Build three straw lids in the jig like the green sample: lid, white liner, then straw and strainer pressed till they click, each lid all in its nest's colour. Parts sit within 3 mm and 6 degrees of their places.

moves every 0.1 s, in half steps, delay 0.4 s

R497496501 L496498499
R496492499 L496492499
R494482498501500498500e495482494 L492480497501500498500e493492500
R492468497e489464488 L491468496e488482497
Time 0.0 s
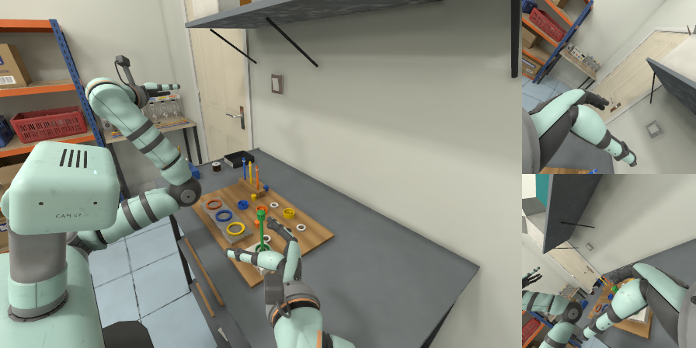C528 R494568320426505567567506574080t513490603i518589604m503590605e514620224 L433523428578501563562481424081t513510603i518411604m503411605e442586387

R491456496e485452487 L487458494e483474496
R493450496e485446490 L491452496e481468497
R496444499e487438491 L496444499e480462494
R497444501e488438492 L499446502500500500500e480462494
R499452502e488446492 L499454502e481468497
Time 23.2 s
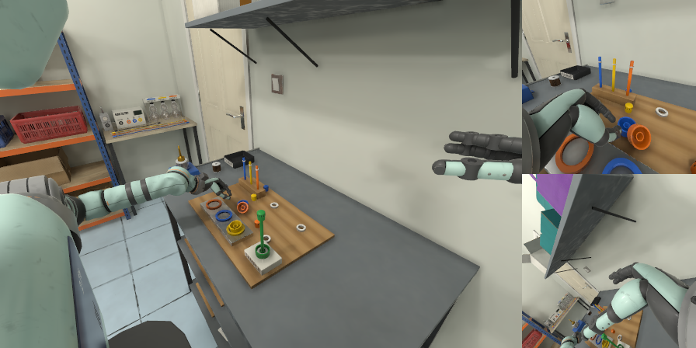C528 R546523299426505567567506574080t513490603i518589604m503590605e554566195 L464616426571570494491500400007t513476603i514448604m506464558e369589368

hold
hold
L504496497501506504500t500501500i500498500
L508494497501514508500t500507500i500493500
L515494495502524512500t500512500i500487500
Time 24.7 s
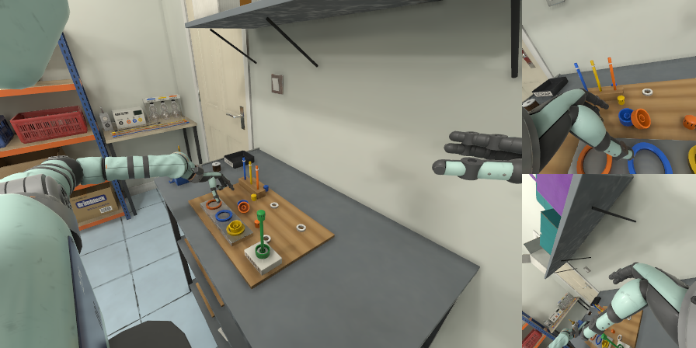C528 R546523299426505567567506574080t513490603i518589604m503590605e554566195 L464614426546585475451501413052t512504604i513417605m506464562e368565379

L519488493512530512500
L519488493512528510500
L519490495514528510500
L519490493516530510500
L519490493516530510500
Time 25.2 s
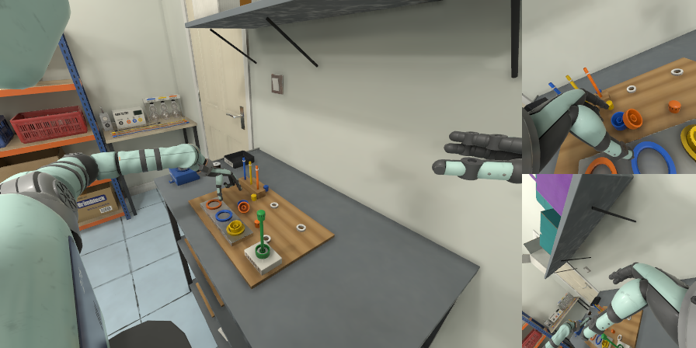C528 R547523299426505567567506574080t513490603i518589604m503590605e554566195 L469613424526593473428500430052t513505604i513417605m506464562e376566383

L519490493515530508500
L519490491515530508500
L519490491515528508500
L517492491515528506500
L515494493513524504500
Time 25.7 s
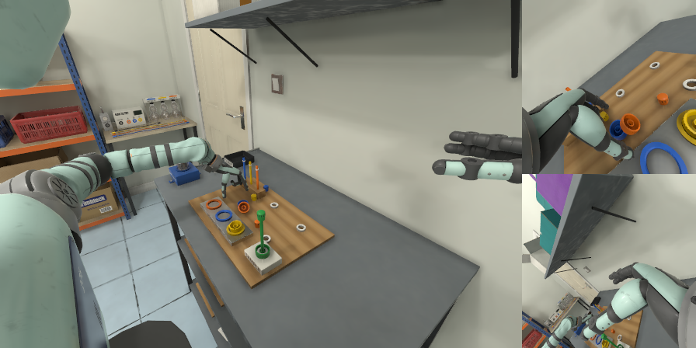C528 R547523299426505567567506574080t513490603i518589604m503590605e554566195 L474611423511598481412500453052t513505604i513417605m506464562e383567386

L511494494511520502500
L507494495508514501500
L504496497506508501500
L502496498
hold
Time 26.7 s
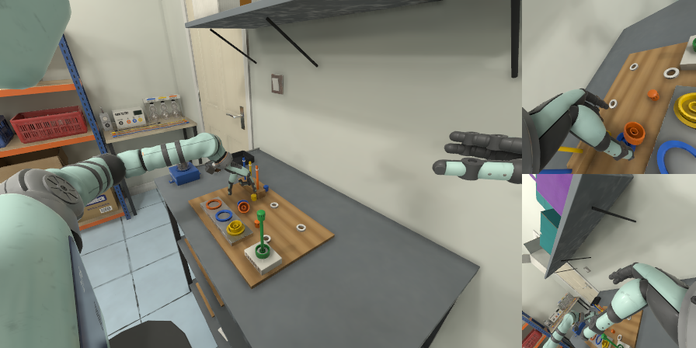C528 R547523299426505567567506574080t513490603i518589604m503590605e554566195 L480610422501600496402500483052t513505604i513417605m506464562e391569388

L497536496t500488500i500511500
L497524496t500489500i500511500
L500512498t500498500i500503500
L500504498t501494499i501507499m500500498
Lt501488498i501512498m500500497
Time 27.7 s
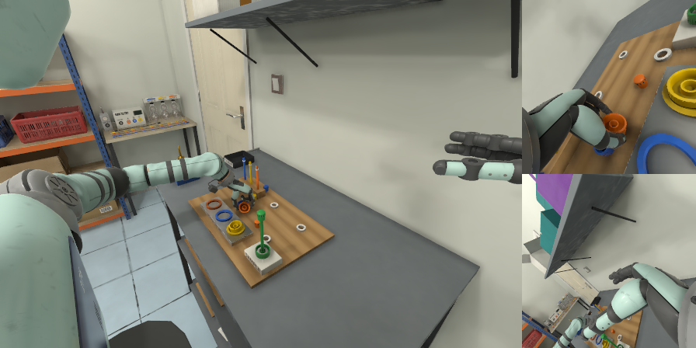C528 R547523299426505567567506574080t513490603i518589604m503590605e554566195 L480626421501600497401500483022t513485604i513436605m506464560e393577386

L498496498
L498484498
L498472498498496500500m500499498
L490468502492486499500
L483470505485476496500
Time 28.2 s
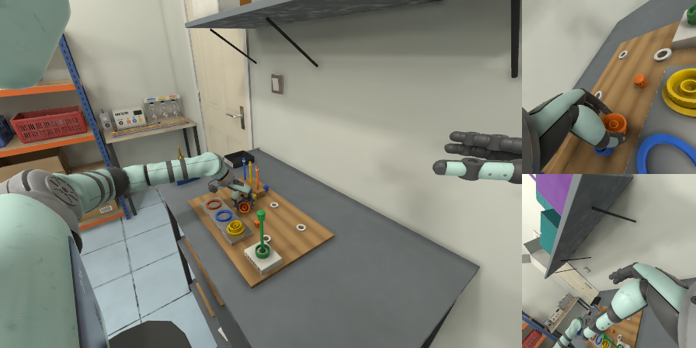C528 R547523299426505567567506574080t513490603i518589604m503590605e554566195 L480626421501600497401500483021t513484604i513437605m506464556e393577386

L477474506483470495500
L472478505483468493500
L469482507485468492500
L469486507485470492500
L468488505484470490500
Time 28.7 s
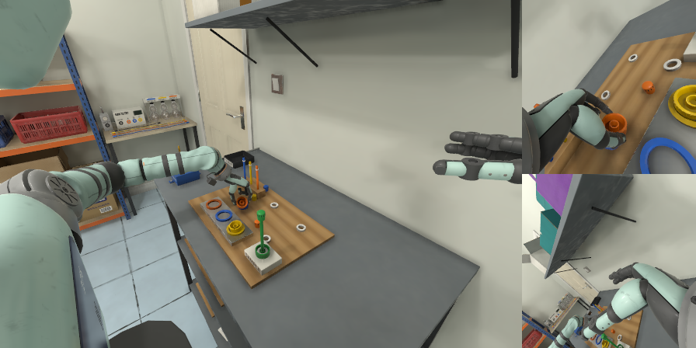C528 R547523299426505567567506574080t513490603i518589604m503590605e554566195 L478620421503599490404500471022t513485605i514437605m506463554e390574386

L466490506484470490500
L466492506486470488500
L466494506486468488500
L464494504486468488500
L464496504488470486500e465492482
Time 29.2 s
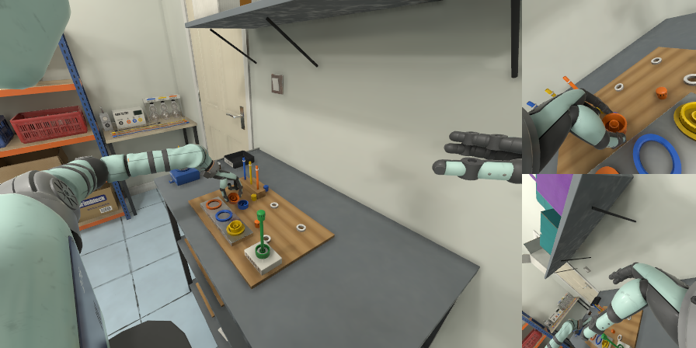C528 R547523299426505567567506574080t513490603i518589604m503590605e554566195 L470616423516596477417500444022t513485605i514437605m506463554e381569385

L466498504490470486500e466498479
L464500506490468486500e466492479
L464500506491468485500e468486481
L466500504491470485500
L466500502493470483500
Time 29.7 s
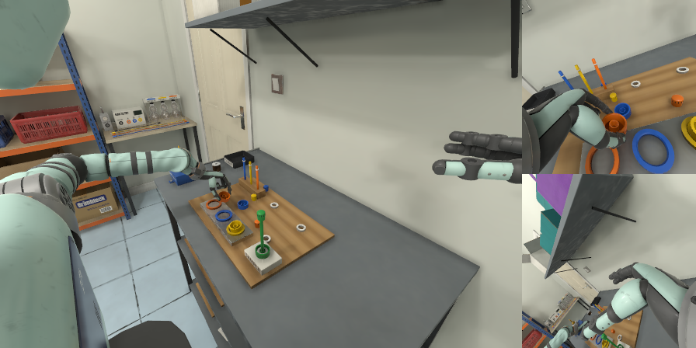C528 R546523299426505567567506574080t513490603i518589604m503590605e554566195 L461615425535590472437500422022t513485605i514437605m506463554e371565380

L466502502493468483500t502483496m500499499
L468502501495470483500
L468502503495470483500
L470500503497474484500
L476500502498478488500
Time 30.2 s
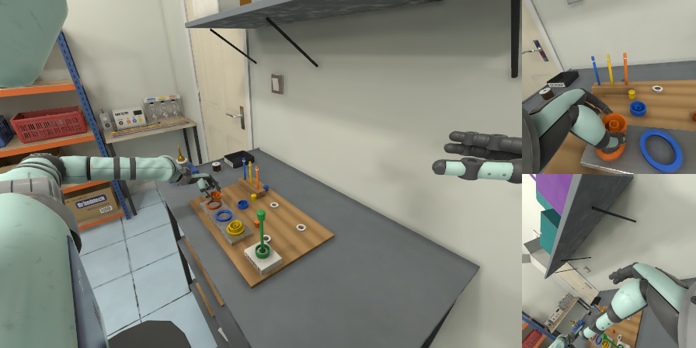C528 R546523299426505567567506574080t513490603i518589604m503590605e554566195 L453616427555581479464501407022t513485605i514437605m506463553e362562374

L484500499499484492500
L490498500501490494500
hold
hold
hold
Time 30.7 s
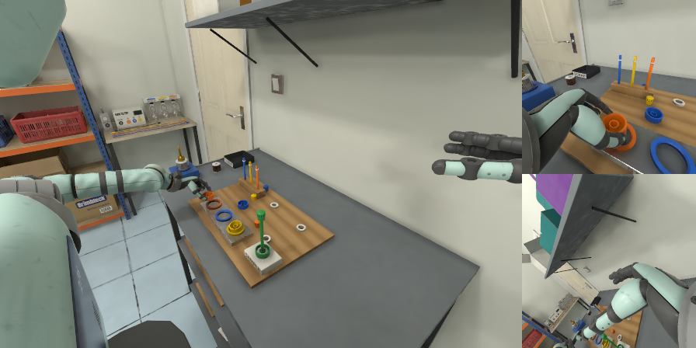C528 R546523299426505567567506574080t513490603i518589604m503590605e554566195 L446616428570571492487501401023t513485604i514437605m506462553e355571365

hold
hold
L499498496
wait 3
L514508498502500502500
L526518498505500503500
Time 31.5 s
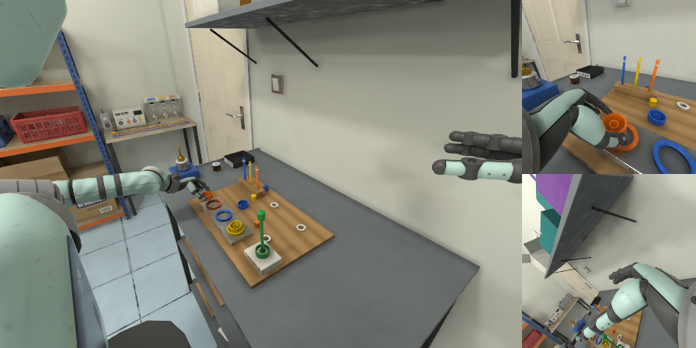C528 R546523299426505567567506574080t513490603i518589604m503590605e554566195 L445616428571570494490502401023t513485604i514437605m506462553e354575362

L524520498
L516518497
L506516497502500500500
L502514498t503483496i501516496
L500510498
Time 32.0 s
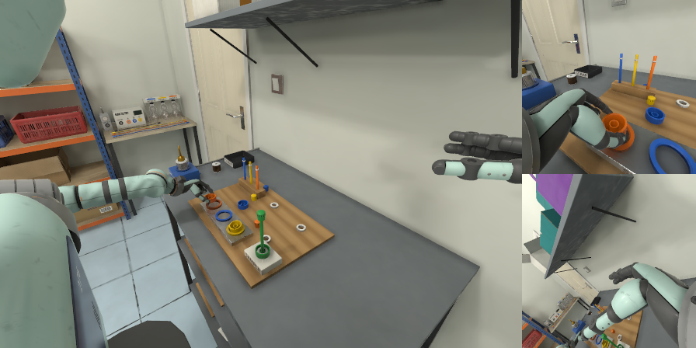C528 R546523299426505567567506574080t513490603i518589604m503590605e554566195 L449619428570571495490503401023t513485604i514437605m506462553e356579362

L498504498
hold
L500500498
hold
Lt499484497
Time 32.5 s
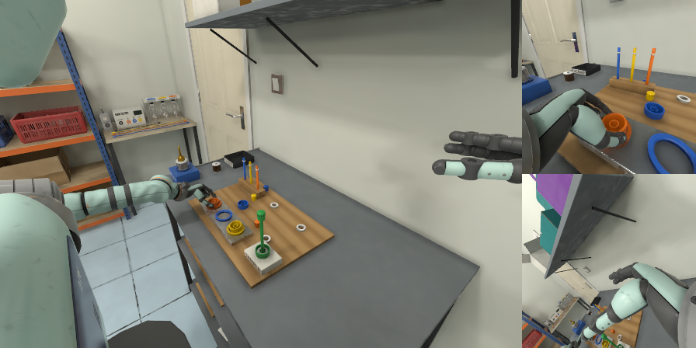C528 R546523299426505567567506574080t513490603i518589604m503590605e554566195 L450624428570571496490504401022t515484604i513437605m506462553e359584362

Lt499488498i501513498
L500496498t500496500i500504500
Lt500501500i500499500
L500496498i500499500
L500494498t500502500i500499500
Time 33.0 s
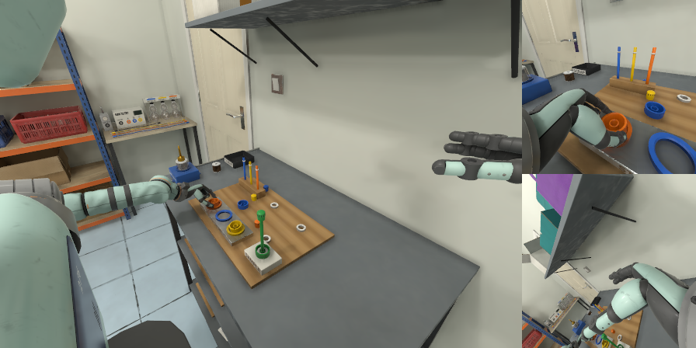C528 R546523299426505567567506574080t513490603i518589604m503590605e554566195 L450624428570571496490504401022t515484604i513436605m506462553e359584362

Lt500502500i500498500
L500490498t500506500i500495500m500501501
L500478498t499511500i500489500m500501505
L504466499t498515500i500485500
L531468505498500500500t498513500m500500505
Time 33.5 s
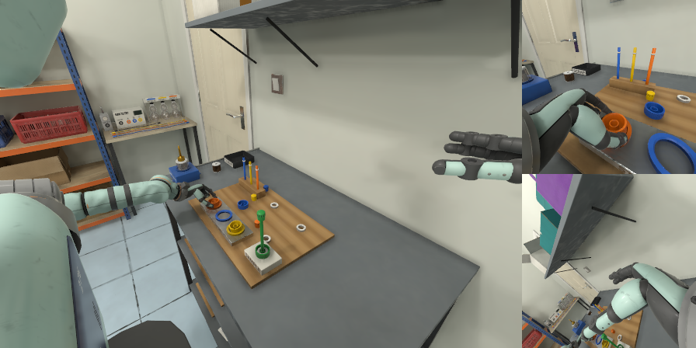C528 R546523299426505567567506574080t513490603i518589604m503590605e554566195 L450624428570571496490504401026t515486604i513434606m506462553e359584362

L558476509494500499500m500500505
L562484510
L552492510496500501500m500500503
L535496506
L521496503
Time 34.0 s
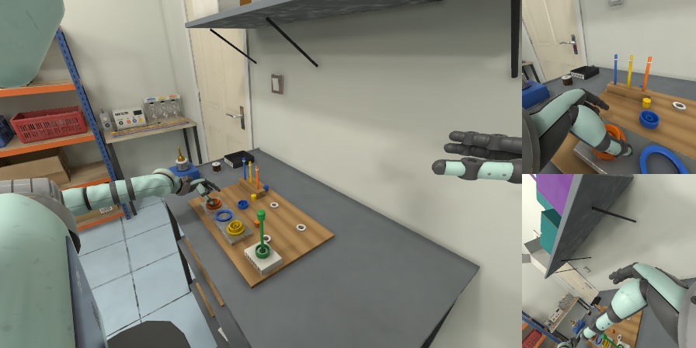C528 R546523299426505567567506574080t513490603i518589604m503590605e554566195 L455618429570571495490503401049t513502605i513418606m506463558e360583364

hold
L502496498
hold
hold
hold
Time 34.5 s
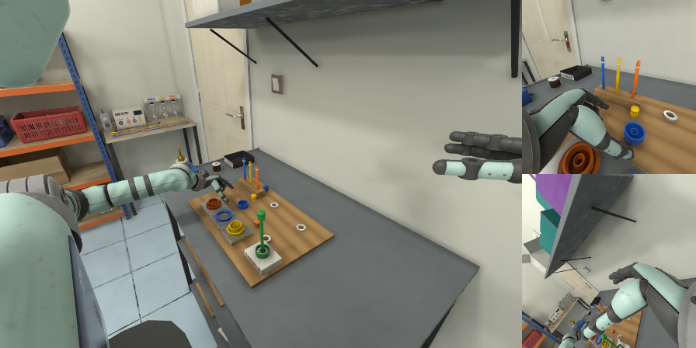C528 R547523299426505567567506574080t513490603i518589604m503590605e554566195 L466617431570571493490500401051t513504605i513417606m506463562e370586370

hold
L496498499
hold
hold
hold
L520516497500500498500t500494500i500505500
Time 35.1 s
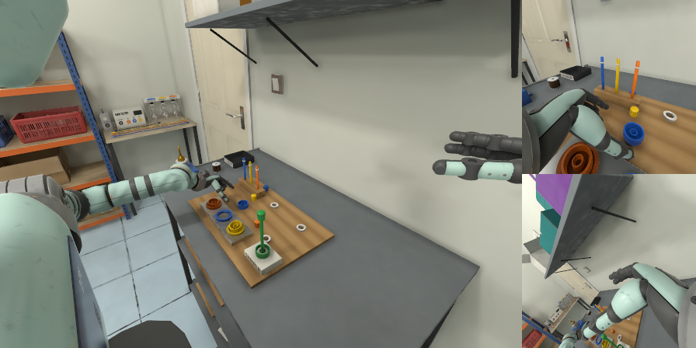C528 R547523299426505567567506574080t513490603i518589604m503590605e554566195 L466617431570571493490500401051t513504605i513417606m506463562e370586371

L540536495t500489500i500510500
L544538495t500489500i500511500
L538534496500498500500t500489500i500510500
L528524495t500489500i500510500
L517514495t500490500i500510500
L508508497500500500500t500501500i500501500
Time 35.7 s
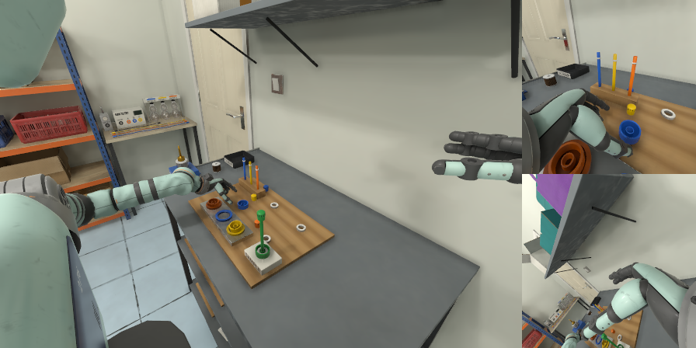C528 R546523299426505567567506574080t513490603i518589604m503590605e554566195 L470621431571570493490500401043t513499605i513423606m506463562e374590370

L504502497t501496499i501506499m500500499
Lt501489498i502512498m500500497
Lt501483497i502518496
Lm500500497
Lt501483497i501517496m500500497
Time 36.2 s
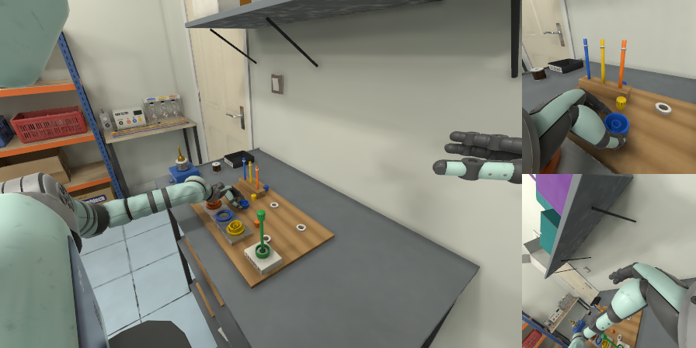C528 R547523299426505567567506574080t513490603i518589604m503590605e554566195 L477628430571570493491500400025t513486605i513435606m506463562e381597369

hold
Lm500500497
hold
L498484498
L495468495m500500498
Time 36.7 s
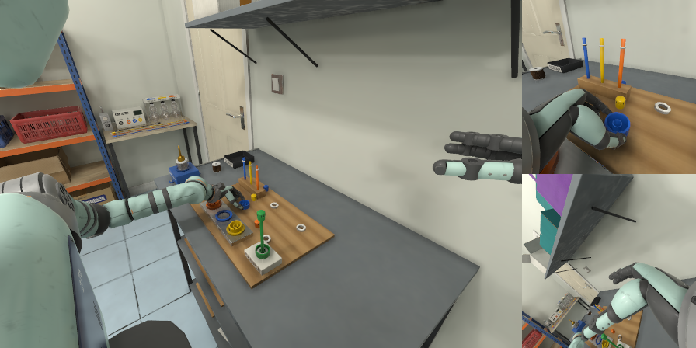C528 R547523299426505567567506574080t513490603i518589604m503590605e554566195 L477628430571570493491500400022t513485605i513438605m506463558e382597369

L476452480500506500500
L451442463500510500500
L435454448500512498500
L429472441498514498500
L436486446498512500500
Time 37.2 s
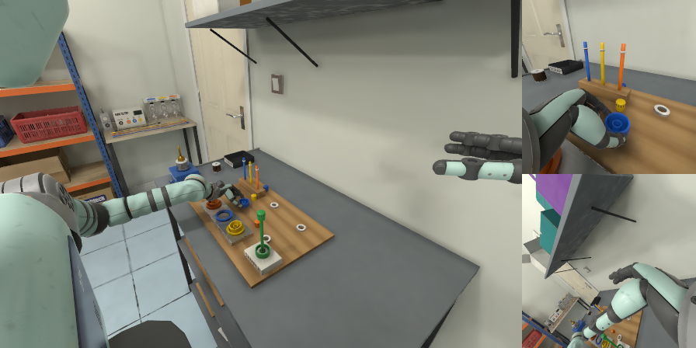C528 R547523299426505567567506574080t513490603i518589604m503590605e554566195 L477625430571570493491500400022t513485605i512438605m506463555e381596370

L450496457500508500500
L465500469500506500500
L478498479500506500500
L488498490e488482500
hold
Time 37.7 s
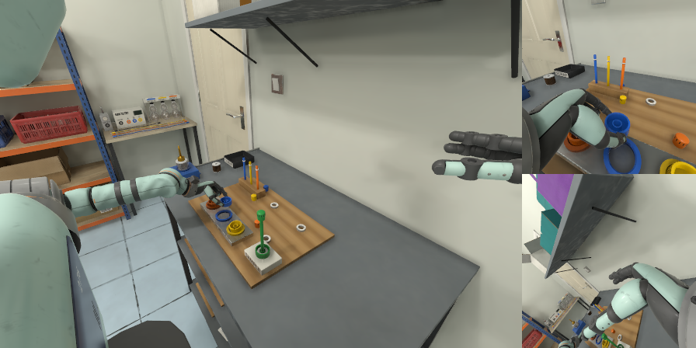C528 R546523299426505567567506574080t513490603i518589604m503590605e554566195 L461616417570570486481499402022t513485605i512438605m506463554e361583365

hold
L500496498
L502498498
L512510496500500498500
L521520494
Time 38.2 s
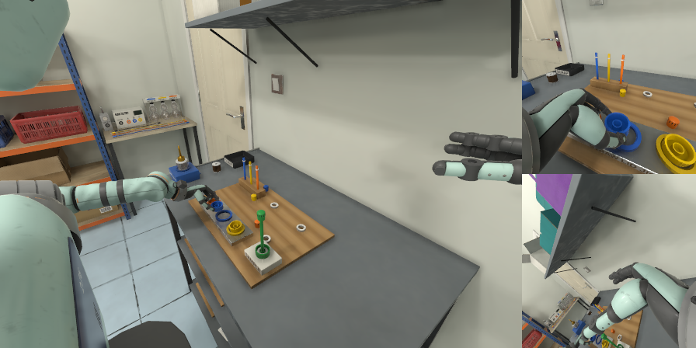C528 R547523299426505567567506574080t513490603i518589604m503590605e554566195 L456617412569570483477499403022t513485605i512438605m506463554e355579362

L523522492
L515520493
L508516497
L502512498t500482496m500499499
L500508498
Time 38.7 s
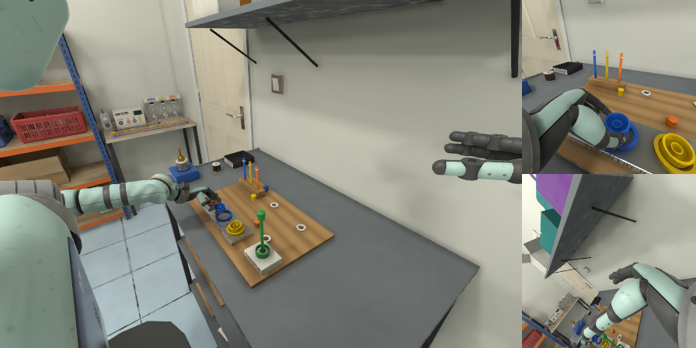C528 R546523299426505567567506574080t513490603i518589604m503590605e554566195 L459619412570570483477499403022t513485605i512438605m506463554e357582362

L498506498
hold
hold
hold
Lt500487498i502513498
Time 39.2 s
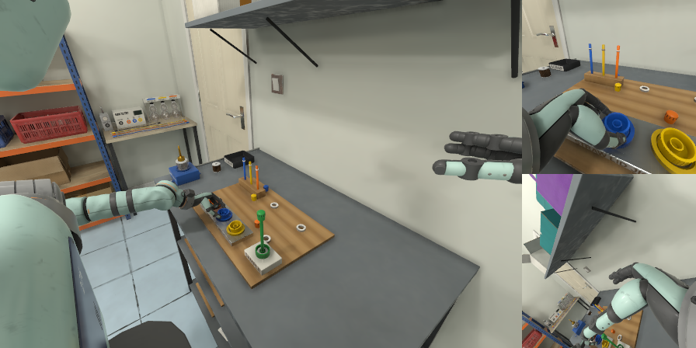C528 R546523299426505567567506574080t513490603i518589604m503590605e554566195 L461624411570570483477499403022t512485605i512438605m506462553e360587361

L498498498t500496499i501504499
Lt500501500i500499500
Lt500501500
L500494498t500502500i500499500
L500490498t500502500i500498500
L500478500t500505500i500494500m500500501
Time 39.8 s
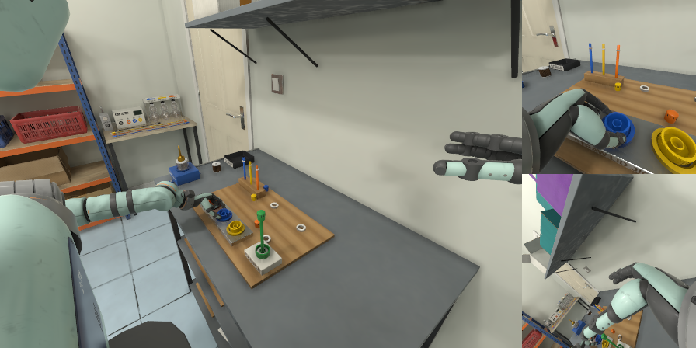C528 R547523299426505567567506574080t513490603i518589604m503590605e554566195 L461624411570570483477499403023t513485604i513437605m506462553e360587361

L499466496t500510500i500489500m500501504
L503464481504508499500t500514500i500485500m500500505
L506468465510518500500t500513500i500487500m500500505
L507470458512522500500m500500505
L509474458512524500500
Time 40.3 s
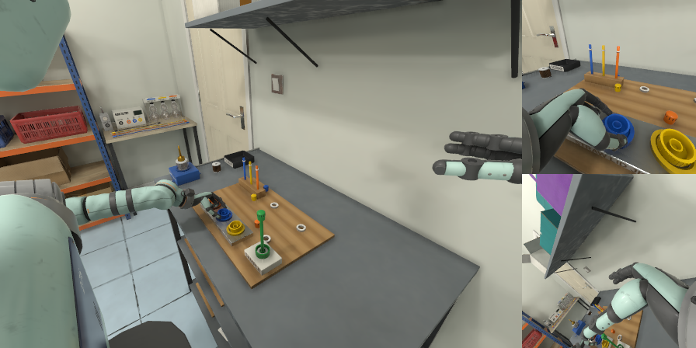C528 R547523299426505567567506574080t513490603i518589604m503590605e554566195 L461622411570570483477499403028t513489605i513434605m506462553e359586361

L508480462510520500500i500499500m500501503
L505486469508516499500
L504490477506512499500
L501494484504508499500
L501496492
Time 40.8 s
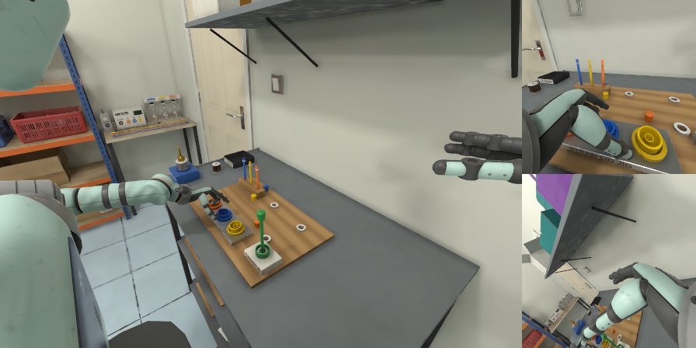C528 R546523299426505567567506574080t513490603i518589604m503590605e554566195 L463614403566572479463507408052t513504605i513417605m506463560e356579363

L499496496
hold
hold
L517516493t500497500i500502500
L536536486t500492500i500508500
